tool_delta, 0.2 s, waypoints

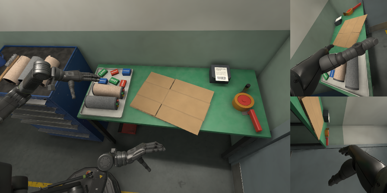R -46 778 147, 78 53 -33, 56 -36 75, 96, tips 15 -12 123, 21 106 124, 4 106 125, -13 107 122, -28 104 102. L -435 690 517, 0 100 0, -91 0 -40, 96, tips 123 -15 40, 27 -143 98, 4 -153 102, -17 -141 102, -17 -40 55. Base. Camera 945, -10 84 53, 99 12 0

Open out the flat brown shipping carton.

R529463520534533532500t500500500r500500500 L500500500500500500500t500500501i500500500m500500499r500500500l500501501
